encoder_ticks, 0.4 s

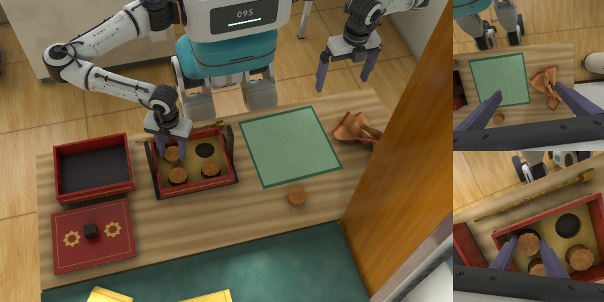R joints 89 69 -92 124 87 -87 87, 366 -288 33, 0 0 -100, 53 85 0, 53. L joints 107 49 -78 110 110 -110 65, 390 215 228, 0 0 -100, 0 100 0, 128. Torso joints 247. Base. Camera 1152 -358 1227, -53 16 -84, 28 96 1
3056,2833,997,3464,3042,1054,3043,53,3270,2605,1164,3297,3303,802,2793,128,247,0,0,2048

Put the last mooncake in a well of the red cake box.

3064,2834,1004,3465,3053,1044,3044,68,3270,2605,1164,3297,3303,802,2793,128,247,0,0,2048
